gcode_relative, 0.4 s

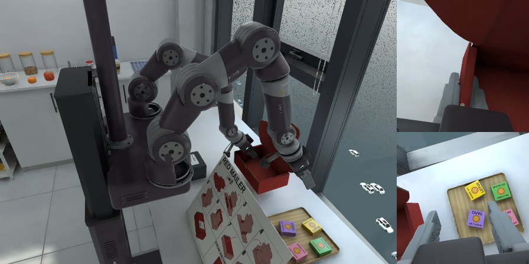R 498 -240 248, 51 -6 -86, -13 -99 -1, 68. L 530 112 84, 64 0 -77, 0 -100 0, 13. Base. Camera -59 -753 838, 29 80 -53, 94 -33 1

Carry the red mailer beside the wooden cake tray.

T1 G91 G1 X-17.7 Y-6.1 Z-93.6 A0.2 B2.0 C-11.2 S67.7
T2 G91 G1 X4.8 Y-2.3 Z-46.4 A-0.1 B-0.1 C0.2 S4.2
